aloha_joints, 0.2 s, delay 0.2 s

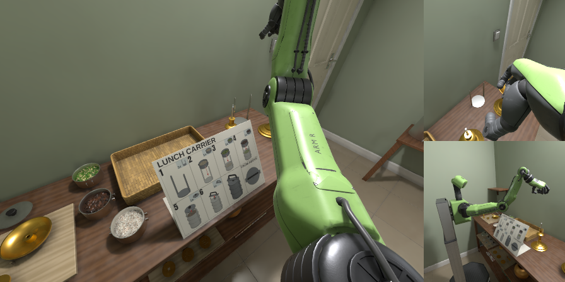R joints 95 40 62 -110 37, 566 -549 550, 44 17 -88, 37 -93 0, 34, tips 15 13 110, 15 80 111, 7 44 75, -10 40 66. Torso joints 696. Base. Head -33 40. Camera 121 -47 641, 64 -42 -64, -55 -84 0
[1.654, 0.694, 1.076, -1.922, 0.642, 0.35, 0.015, 0.013, 0.110, 0.015, 0.080, 0.111, 0.007, 0.044, 0.075, -0.010, 0.040, 0.066, 0.696, 0.000, 0.000, 0.000, -0.577, 0.699]

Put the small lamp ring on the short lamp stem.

[1.652, 0.691, 1.077, -1.922, 0.645, 0.35, 0.015, 0.013, 0.110, 0.015, 0.081, 0.111, 0.007, 0.044, 0.075, -0.010, 0.040, 0.066, 0.696, 0.000, 0.000, 0.088, -0.576, 0.699]
